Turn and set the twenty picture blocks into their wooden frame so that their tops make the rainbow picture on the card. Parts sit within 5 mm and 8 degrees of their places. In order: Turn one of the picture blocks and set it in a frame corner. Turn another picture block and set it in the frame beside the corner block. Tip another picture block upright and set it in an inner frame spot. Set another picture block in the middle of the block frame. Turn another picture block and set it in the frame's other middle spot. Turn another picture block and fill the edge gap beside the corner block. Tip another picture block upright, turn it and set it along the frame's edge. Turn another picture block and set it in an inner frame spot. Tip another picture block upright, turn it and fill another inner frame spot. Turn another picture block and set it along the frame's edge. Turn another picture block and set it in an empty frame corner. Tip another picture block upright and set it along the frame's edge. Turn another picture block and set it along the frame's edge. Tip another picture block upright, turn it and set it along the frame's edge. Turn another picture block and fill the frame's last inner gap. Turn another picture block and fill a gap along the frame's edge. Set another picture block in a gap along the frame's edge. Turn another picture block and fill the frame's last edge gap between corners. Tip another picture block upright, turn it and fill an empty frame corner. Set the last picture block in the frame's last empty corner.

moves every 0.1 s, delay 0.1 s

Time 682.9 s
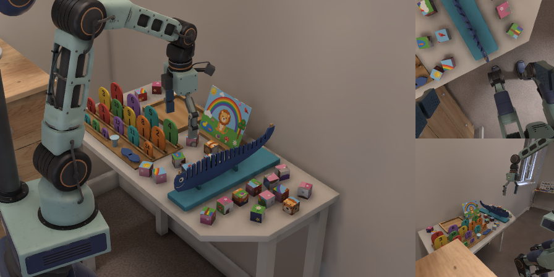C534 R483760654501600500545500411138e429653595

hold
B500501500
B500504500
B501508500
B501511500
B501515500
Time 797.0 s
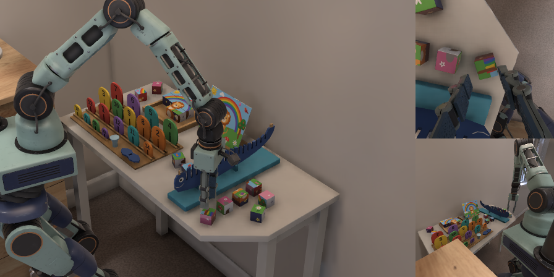C534 R502809634500600500463500407044e446678663

hold
hold
R500506499
R500513499500499500500
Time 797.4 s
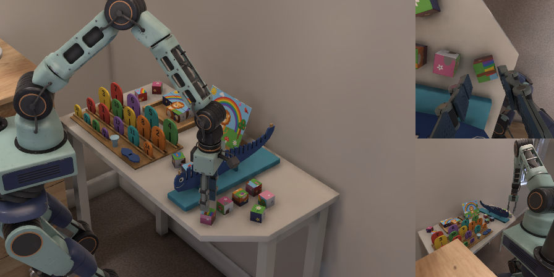C534 R502811634500600500463500407044e446678663

R500516499
R500515500
R501511500
R500507500
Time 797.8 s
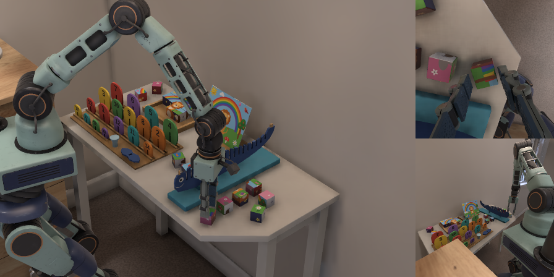C534 R502816633500600500463500407044e449682662

hold
hold
R500500500500500500481
hold
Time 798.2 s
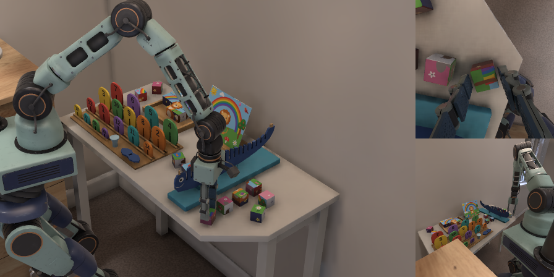C534 R502818633500600500463500407044e450683661

hold
hold
hold
hold
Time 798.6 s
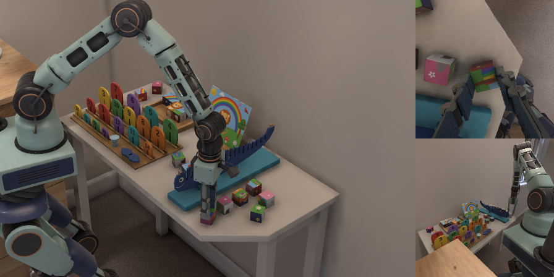C534 R502818633500600500463500407035e450683661

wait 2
R500490500
R500478501500499500500
R499461504500497500500
R499447510500494500500
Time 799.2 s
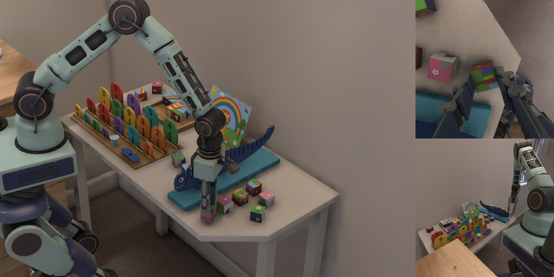C534 R502814633500600500464500407035e448680662

R497439525500486500500
R494440540500477501500
R492449552499470501500
R491460559500466501500
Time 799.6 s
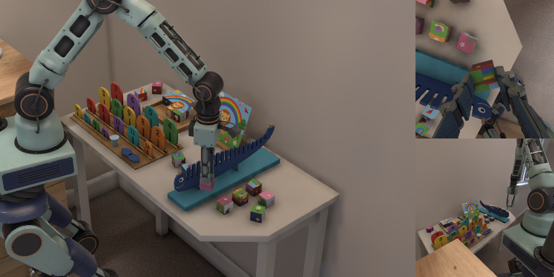C534 R501789643501600500484500401035e433667666

R491478561500465501500
R491492562500464501500
R491500561500465501500
R491500561501465501500
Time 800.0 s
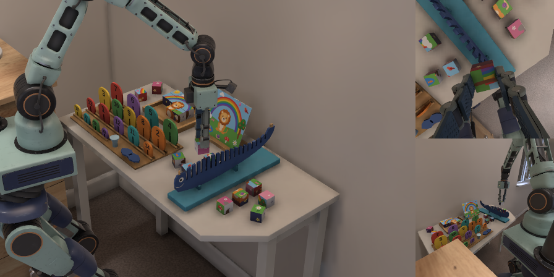C534 R497778669500600499535499406035e422661671

R491500561501464500500
R492501560501465500500
R492501561501465500500e501504518
R491500560501466500500
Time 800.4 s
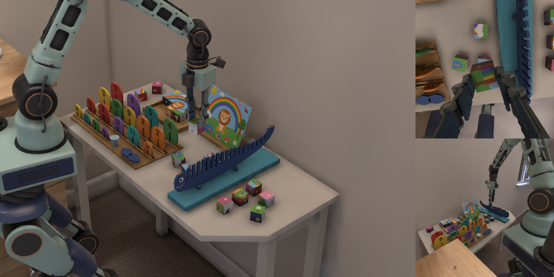C534 R493778696500600499578499437035e421662677

R491500561501465500500
R491500561501465500500
R491501560501465501500
R492504560501465500500
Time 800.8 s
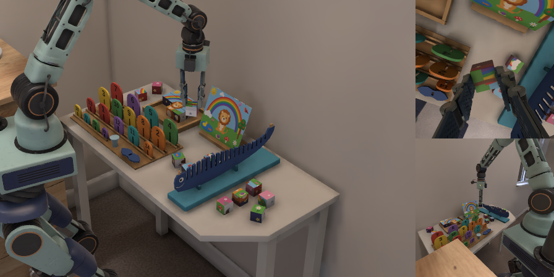C534 R489779723500600499599500485035e423665685

R492518560501465500500
R492534559501466500500
R492551554501469500500
R493558547501473500500
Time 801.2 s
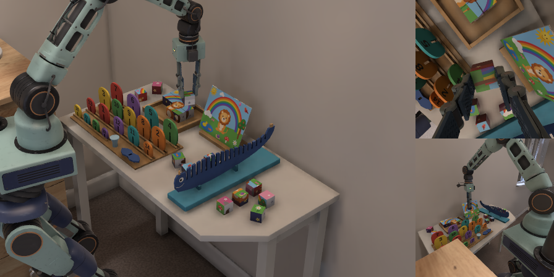C534 R485786749500600499593501538035e430674697

R495547532501482499500
R498528517501491499500
R500511505
R501503500501499500500
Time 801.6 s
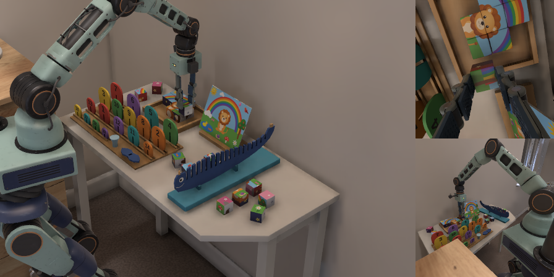C534 R483805764500600499578501563035e436688707

hold
hold
R500504500
R500508501
